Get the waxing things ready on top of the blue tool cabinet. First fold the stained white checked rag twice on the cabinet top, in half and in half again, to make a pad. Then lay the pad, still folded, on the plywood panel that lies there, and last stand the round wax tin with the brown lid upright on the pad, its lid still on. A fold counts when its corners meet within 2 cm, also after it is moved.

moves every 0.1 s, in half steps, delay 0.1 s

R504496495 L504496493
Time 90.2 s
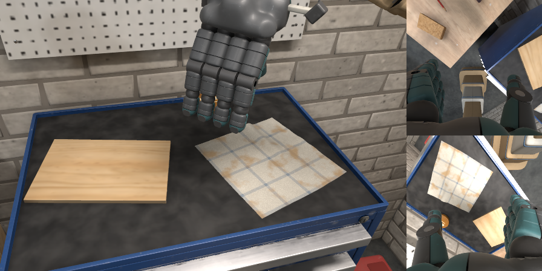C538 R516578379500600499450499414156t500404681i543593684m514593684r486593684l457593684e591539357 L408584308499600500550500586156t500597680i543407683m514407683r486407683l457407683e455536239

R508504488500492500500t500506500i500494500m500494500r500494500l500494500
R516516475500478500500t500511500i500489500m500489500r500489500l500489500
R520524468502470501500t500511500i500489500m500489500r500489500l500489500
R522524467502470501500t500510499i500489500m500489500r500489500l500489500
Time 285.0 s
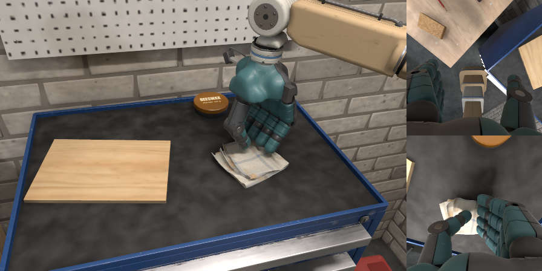C538 R529618395498600496582505557012t500480680i543517683m514517683r486517683l457517683e598554348 L409584307499600500550500586156t500597680i543407683m514407683r486407683l457407683e454536239

R499512496
R501506496
R501504496
R501502496m500500501r500500501
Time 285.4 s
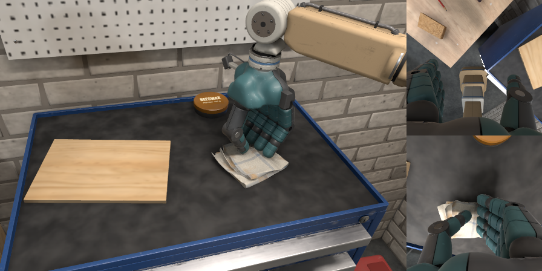C538 R529621395498600496582504557011t500480680i543517683m514517683r486517683l457517683e597556347 L409584307499600500550500586156t500597680i543407683m514407683r486407683l457407683e454536239

R501500496
hold
hold
Rm500501501r500501501
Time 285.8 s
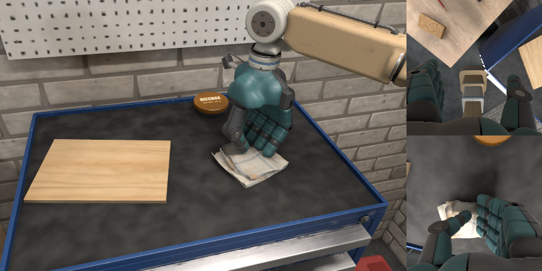C538 R529621395498600496582504557011t500480680i543517683m514517683r486517683l457517683e597556347 L409584307499600500551500586156t500597680i543407683m514407683r486407683l457407683e454536239

hold
Rt500497500i500503500m500504501r500504501l500503500
R500502494500500500500t500491500i500509500m500511501r500511501l500509500
R498502491501500498500t500488500i500512500m500516501r500516501l500512500
R498500491m500516500r500516500
R498500493m500513500r500513500
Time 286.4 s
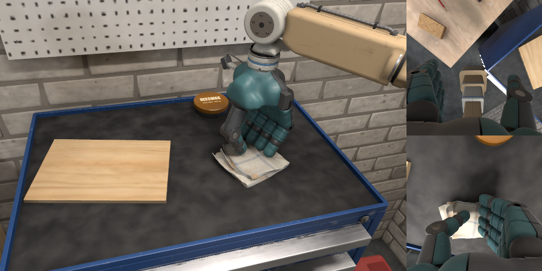C538 R528621395498600497582503557024t500474680i543524683m514524683r486524683l457524683e596557347 L408584307499600500550500586156t500597680i543407683m514407683r486407683l457407683e454536239

R498500493m500510500r500510500
R498500493
R498500493m500507501
R498500493t500503499i500499500m500502500r500502500l500499500
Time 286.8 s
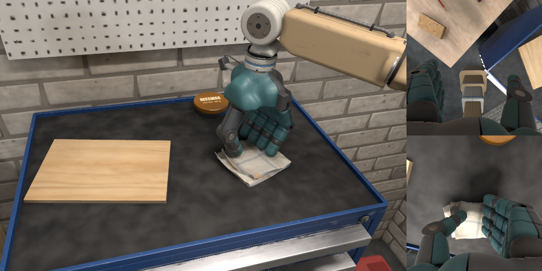C538 R527621394499600497582503557038t500468680i543532683m514532683r486532683l457532683e595558347 L409584307499600500550500586156t500597680i543407683m514407683r486407683l457407683e455536239

R498500493500500500500t500507499i500497500m500498500r500498500l500497500
R498500493t500511497i500495499m500496499r500496499l500495499
Rt500511497i500495499m500495499r500495499l500495499
Rt500507498
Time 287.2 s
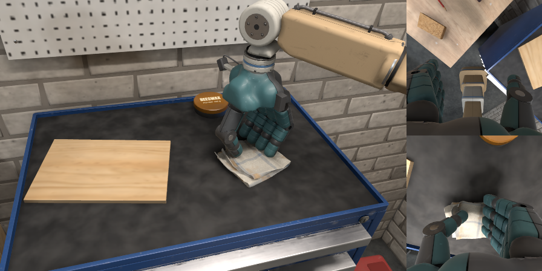C538 R526621394499600498582502557032t500473679i543531683m514531683r486531683l457531683e595558347 L409584307499600500551500586156t500597680i543407683m514407683r486407683l457407683e454536239

Rt500502500i500498500m500498500r500498500l500498500
Rt500499501
Rt500497502i500500501m500500501r500500501l500500501
hold
Rt500497501
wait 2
R502490494t500501500i500499500m500499500r500499500l500499500
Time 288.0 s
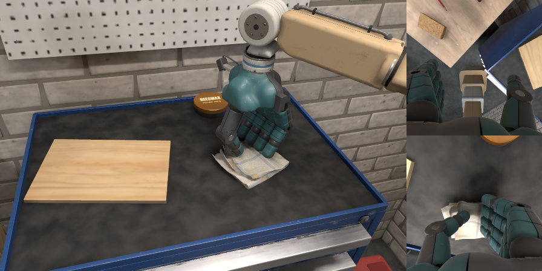C538 R526621393499600497582502557026t500475679i543528683m514528683r486528683l457528683e595558347 L409584307499600500550500586156t500597680i543407683m514407683r486407683l457407683e454536239

R504480495t500507498i500496500m500496500r500496500l500496500
R506474500t500515495i500493499m500493499r500493499l500493499
R513472506t500517493i500492498m500492498r500492498l500492498
R529480515502500501500t500512495
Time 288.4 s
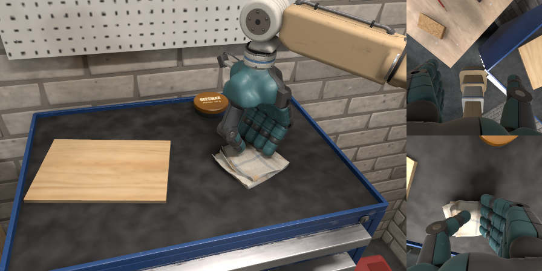C538 R527618394499600497582502557018t500480678i543524683m514524683r486524683l457524683e596556348 L409584307499600500550500586156t500597680i543407683m514407683r486407683l457407683e454536239

R536490519t500488504i500502501m500502501r500502501l500502501
hold
R506496500
hold
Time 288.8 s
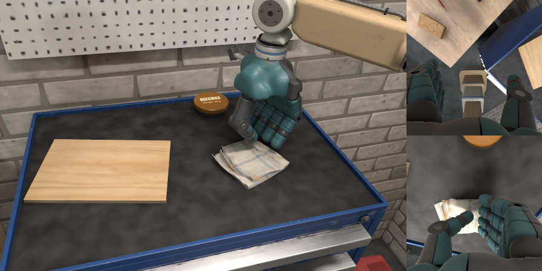C538 R532616397499600498582502557014t500482678i543522683m514522683r486522683l457522683e600552349 L409584307499600500550500586156t500597680i543407683m514407683r486407683l457407683e454536239

R496498493499500502500
R486506485497500503500 L504496493
R480510484494500505500
R487504488
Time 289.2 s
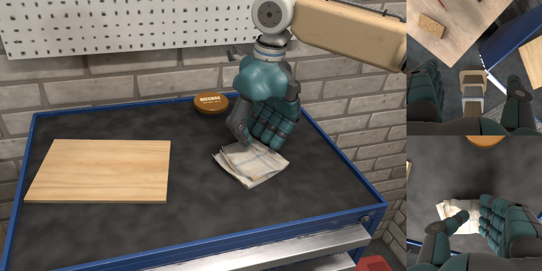C538 R530617396498600496582504557023t500474680i543523683m514523683r486523683l457523683e599553349 L408584307499600500550500586156t500597680i543407683m514407683r486407683l457407683e454536238

R497498495499500502500
hold
hold
R504498495
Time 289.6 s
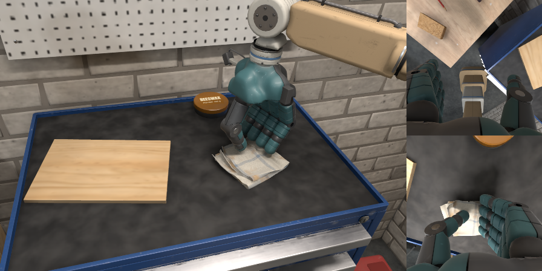C538 R528619395496600494582506557023t500474680i543523683m514523683r486523683l457523683e598554348 L409584307499600500550500586156t500597680i543407683m514407683r486407683l457407683e454536239

R502504494
R502508494502500499500
R501508496
R501506496
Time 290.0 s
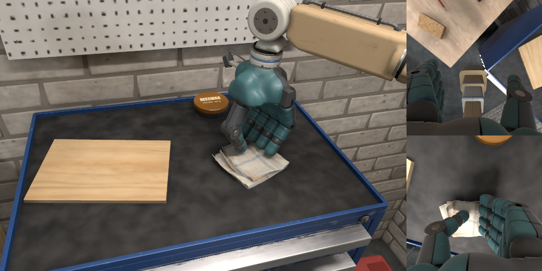C538 R528620395496600495582506557023t500474680i543523683m514523683r486523683l457523683e598555348 L409584307499600500550500586156t500597680i543407683m514407683r486407683l457407683e454536239

R501504496
hold
Rm500500501
Rr500500501l500500501
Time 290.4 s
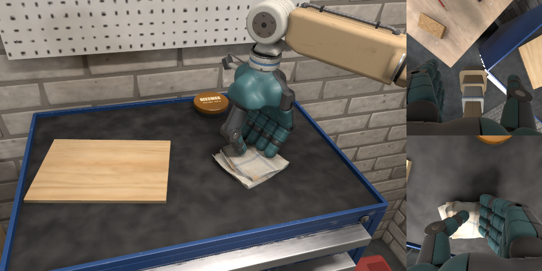C538 R528621395497600496582505557023t500474680i543523683m514523683r486523683l457523683e597556347 L409584307499600500550500586156t500597680i543407683m514407683r486407683l457407683e454536239

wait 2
R501502496t500498501i500502501m500502501r500502501l500502501
R499502496499500498500t500492500i500508500m500509500r500509500l500509500
R497504495500500494500t500491500i500509500m500512500r500512500l500512500
R498504493m500512500r500512500
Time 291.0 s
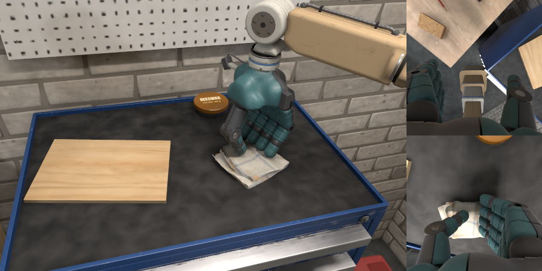C538 R528621395498600496582504557026t500472680i543524683m514524683r486524683l457524683e596557347 L409584307499600500550500586156t500597680i543407683m514407683r486407683l457407683e454536239

R498502493501500498500m500510500r500510500l500505500
R500502494m500507501r500507501l500501501
R500502494t500497501
R500502494
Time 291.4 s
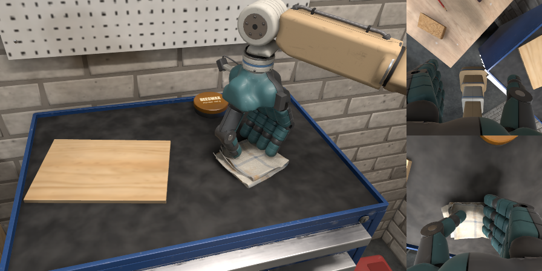C538 R527621394501600497582501557041t500466680i543533683m514533683r486533683l457533683e594558347 L409584307499600500550500586156t500597680i543407683m514407683r486407683l457407683e455536239

Rt500497501r500504501l500498500
Rm500504501l500498500
Rt500497500m500503501r500503501
hold
Rm500502501r500502501
Rt500495501i500501500m500504501r500504501l500501500
R500504494t500492500i500503500m500507500r500507500l500503500
Rt500492500m500508500r500508500
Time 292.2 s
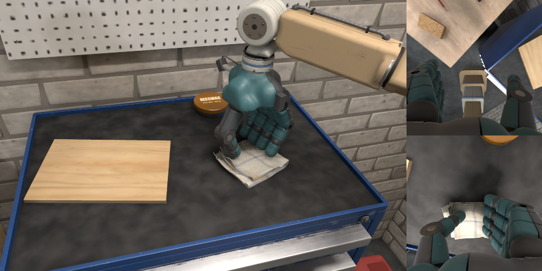C538 R527621394501600497582501557043t500465680i543533684m514533684r486533684l457533684e594559347 L409584307499600500551500586156t500597680i543407683m514407683r486407683l457407683e455536239

R498502493t500492500
R500502494
R500502494
Rt500503500m500499500r500499500
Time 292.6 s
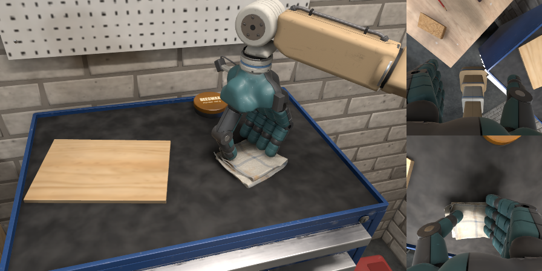C538 R526621393501600497582501557053t500458680i543537683m514537683r486537683l457537683e593559347 L409584307499600500550500586156t500597680i543407683m514407683r486407683l457407683e455536239

Rt500509499i500496500m500497500r500497500l500496500
Rt500515497i500494499m500494499r500494499l500494499
Rt500514497i500494499m500494499r500494499l500494499
R502502494t500509498
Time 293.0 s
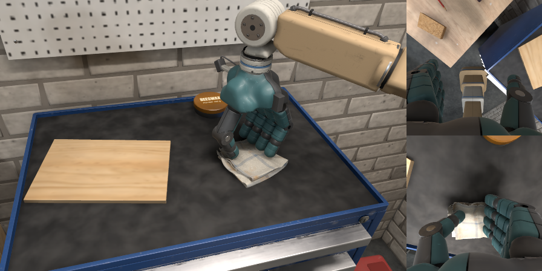C538 R526621393501600497582501557041t500466679i543534683m514534683r486534683l457534683e593559347 L409584307499600500551500586156t500597680i543407683m514407683r486407683l457407683e455536239

Rt500502500i500497500m500497500r500497500l500497500
hold
Rt500498502
hold
Rt500498502i500500501m500500501r500500501l500500501
Rt500498501
R501496496500500500500i500499501m500499501r500499501l500499501
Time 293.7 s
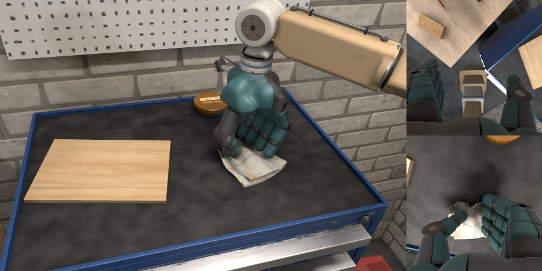C538 R526621393501600497582501557035t500469680i543530683m514530683r486530683l457530683e593559347 L409584307499600500550500586156t500597680i543407683m514407683r486407683l457407683e454536239

Rt500499500
hold
Rt500501500i500499500m500499500r500499500l500499500
R501496496500500500500
Ri500499500m500499500r500499500l500499500
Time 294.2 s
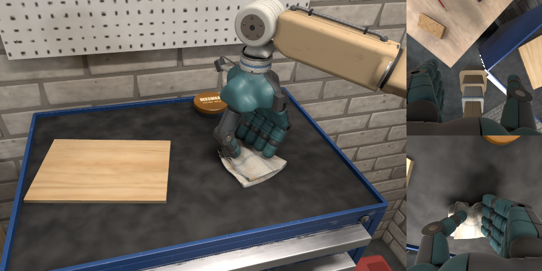C538 R526621393501600497582500557035t500469680i543530684m514530684r486530684l457530684e593559347 L409584307499600500550500586156t500597680i543407683m514407683r486407683l457407683e454536239

R501496496
Ri500499500m500499500r500499500l500499500
hold
R501498496t500499500i500501500m500501500r500501500l500501500
R501504496t500494501i500505500m500505500r500505500l500505500
R500504494t500490501i500509500m500509500r500509500l500509500
Rt500489501i500510500m500510500r500510500l500510500
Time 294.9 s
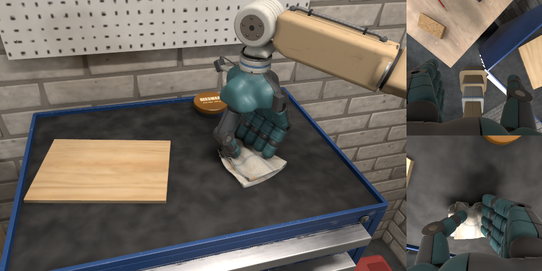C538 R526621393501600498582500557035t500469680i543530683m514530683r486530683l457530683e593560347 L409584307499600500550500586156t500597680i543407683m514407683r486407683l457407683e454536239

R501504496t500489500i500507500m500509500r500509500l500507500
Rt500490500m500506500r500506500
R501504496t500491500m500505500r500505500
hold
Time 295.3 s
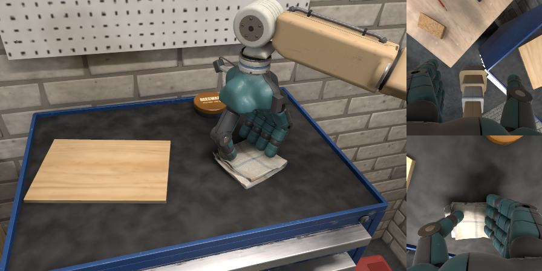C538 R525621393501600498582500557053t500460680i543539683m514539683r486539683l457539683e593560346 L409584307499600500551500586156t500597680i543407683m514407683r486407683l457407683e455536239

R501502496t500493501
hold
Rt500493501m500504501r500504501
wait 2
R501498496
R501494496
R501484496t500494501
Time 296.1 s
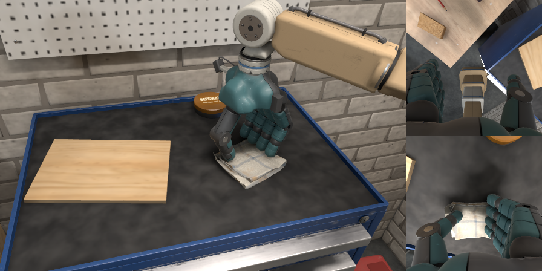C538 R525621392501600497582500557057t500457680i543540683m514540683r486540683l457540683e593560346 L409584307499600500550500586156t500597680i543407683m514407683r486407683l457407683e455536239

R501470496r500503501
R503464497t500499500m500501500r500501500
R501462496t500509499i500497500m500497500r500497500l500497500
R501472496t500516497i500494499m500494499r500494499l500494499
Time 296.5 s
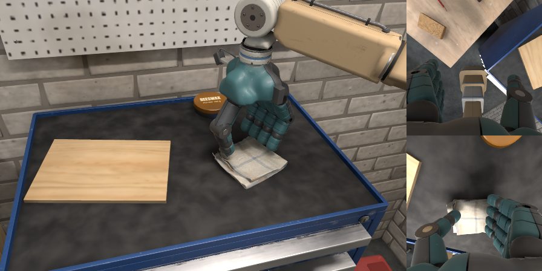C538 R525616392501600497582500557061t500453681i543540684m514540684r486540684l457540684e594557348 L409584307499600500550500586156t500597680i543407683m514407683r486407683l457407683e454536239

Rt500502500i500499500m500499500r500499500l500499500
Rt500499500
Rt500496501
hold
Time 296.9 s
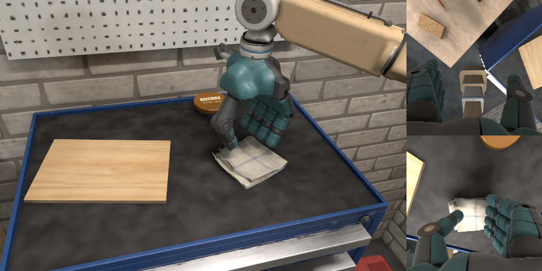C538 R525614392501600497582500557053t500459680i543538683m514538683r486538683l457538683e594555349 L409584307499600500550500586156t500597680i543407683m514407683r486407683l457407683e454536239

R488496492496502505500
R467496486492502512500
R455498483492500514500
R455500483492500514500
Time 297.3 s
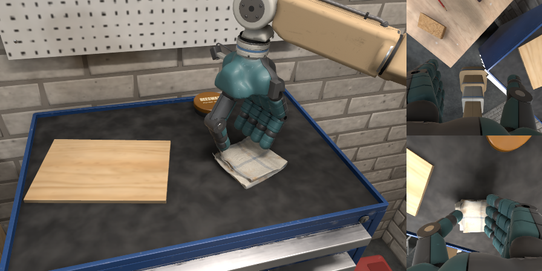C538 R520614391496600493582507556055t500458680i543539684m514539684r486539684l457539684e592556349 L409584307499600500550500586156t500597680i543407683m514407683r486407683l457407683e454536239

R465504486493500510500
R480510490496500507500
R492512493
R499512496
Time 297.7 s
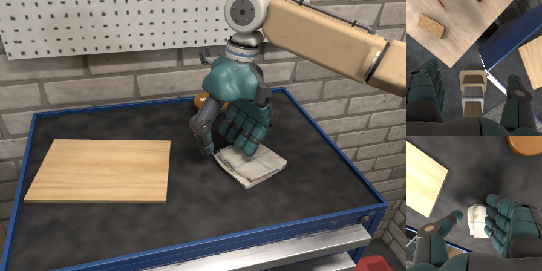C538 R513616389489599488581516556055t500458680i543539684m514539684r486539684l457539684e588559348 L408584307499600500550500586156t500597680i543407683m514407683r486407683l457407683e455536239

R501506496
hold
hold
hold
R503500497
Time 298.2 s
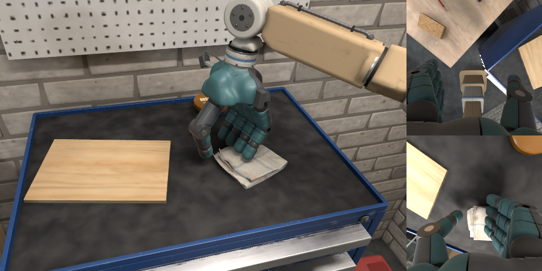C538 R513618389489599489581516556055t500458680i543539684m514539684r486539684l457539684e588560348 L409584307499600500550500586156t500597680i543407683m514407683r486407683l457407683e455536239

R501506496502500499500
R501506496
hold
R501498496
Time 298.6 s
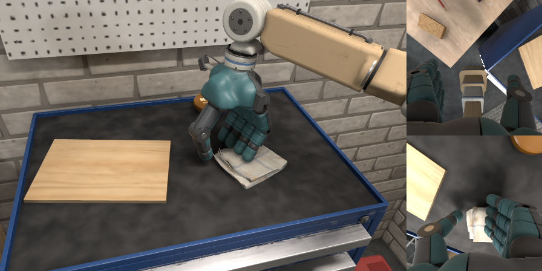C538 R513619389489599490582515556055t500458680i543539684m514539684r486539684l457539684e587561347 L409584307499600500550500586156t500597680i543407683m514407683r486407683l457407683e455536239

Rm500501500
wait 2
R501500498502500492500t500503500i500497500m500497500r500497500l500497500
R501504498506500487500t500509500i500491500m500491500r500491500l500491500
R503504497505500489500t500503500i500499500m500499500r500499500l500499500
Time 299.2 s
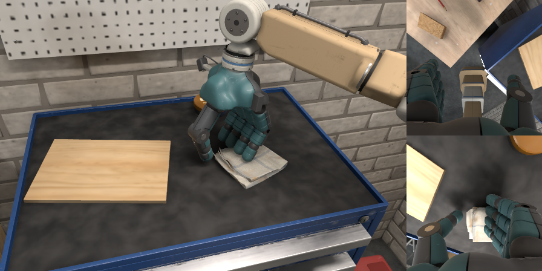C538 R513620389493599491582511556052t500459680i543537684m514537684r486537684l457537684e586562347 L409584307499600500550500586156t500597680i543407683m514407683r486407683l457407683e455536239

R505502497t500513497i500495499m500495499r500495499l500495499
R506500500t500504500i500496500m500496500r500496500l500496500
R510498501499500502500t500504500
R508498500497500503500t500503501i500496501m500496501r500496501l500496501
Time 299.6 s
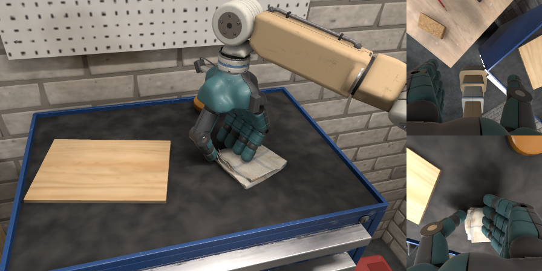C538 R513621389497600493582506557038t500467680i543531683m514531683r486531683l457531683e583564346 L409584307499600500550500586156t500597680i543407683m514407683r486407683l457407683e455536239

R508498500497500503500t500504500i500499500m500499500r500499500l500499500
R506498500t500516495i500494498m500494498r500494498l500494498
R504500499499500502500t500526490i500489497m500489497r500489497l500489497
Rt500520493i500491498m500491498r500491498l500491498
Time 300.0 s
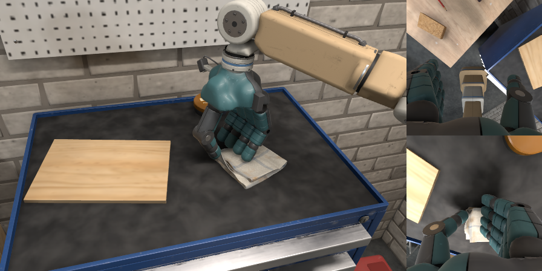C538 R514621390495600492582508557025t500475678i543526682m514526682r486526682l457526682e585562347 L409584307499600500550500586156t500597680i543407683m514407683r486407683l457407683e455536239

R503496497t500510497
Rt500499502i500499501m500499501r500499501l500499501
Rt500494504
Rt500493504i500501501m500501501r500501501l500501501
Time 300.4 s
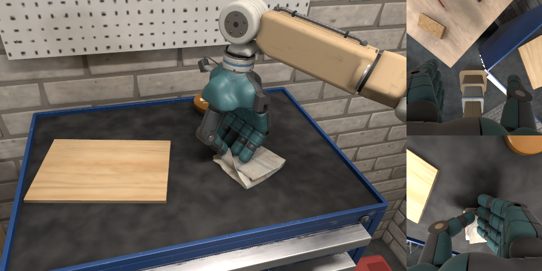C538 R515621390495600492582509557005t500488675i543519681m514519681r486519681l457519681e586562347 L409584307499600500550500586156t500597680i543407683m514407683r486407683l457407683e455536239

Rt500494503i500501501m500501501r500501501l500501501
Rt500495503
Rt500496502i500501501m500501501r500501501l500501501
Rt500496502
hold
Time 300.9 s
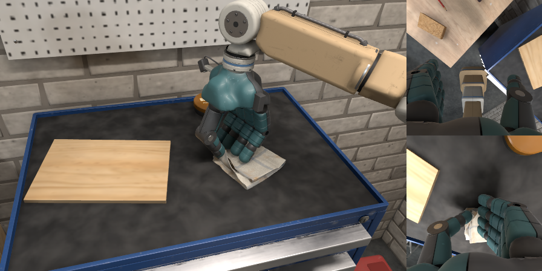C538 R515621390495600492582509557013t500481679i543520683m514520683r486520683l457520683e586562347 L409584307499600500550500586156t500597680i543407683m514407683r486407683l457407683e455536239

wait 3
Rt500498501i500501501m500501501r500501501l500501501
Rt500495501i500504501m500504501r500504501l500504501
Rt500490501i500508501m500508501r500508501l500508501
Rt500489500i500510500m500510500r500510500l500510500
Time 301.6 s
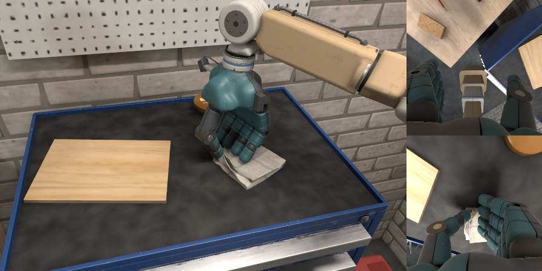C538 R515620390495600492582509557019t500477680i543521683m514521683r486521683l457521683e586562347 L409584307499600500550500586156t500597680i543407683m514407683r486407683l457407683e455536239

Rm500509500
Rm500507500
hold
Rm500504500
hold
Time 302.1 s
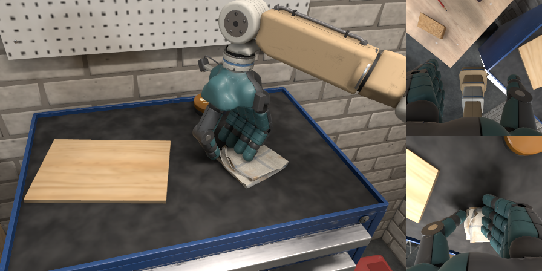C538 R515620390495600492582509557037t500467680i543530683m514530683r486530683l457530683e585562347 L409584307499600500550500586156t500597680i543407683m514407683r486407683l457407683e455536239

hold
Rm500504501
hold
hold
Rt500504500
hold
Rt500504500
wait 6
R505496497496500507500
